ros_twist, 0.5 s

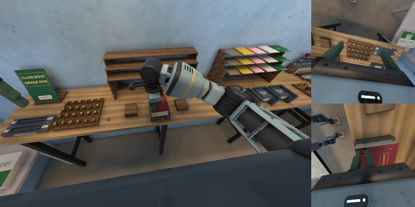R 490 -45 961, 0 -1 -100, 100 9 0, 14. L 383 368 1172, 0 0 -100, 0 100 0, 110. Base. Head -8 49. Camera 157 -11 1373, 65 -9 -76, -14 -99 0

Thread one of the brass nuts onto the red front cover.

right_twist: {linear: {x: -0.001, y: -0.002, z: 0.002}, angular: {x: 0.01, y: 0.00, z: 1.20}}
right_gripper: {position: 0.029}
left_twist: {linear: {x: 0.000, y: 0.000, z: 0.000}, angular: {x: 0.00, y: 0.00, z: 0.00}}
left_gripper: {position: 0.110}
cmd_vel: {linear: {x: 0.000, y: 0.000}, angular: {z: 0.000}}
head: {pan: 0.00, tilt: 0.00}
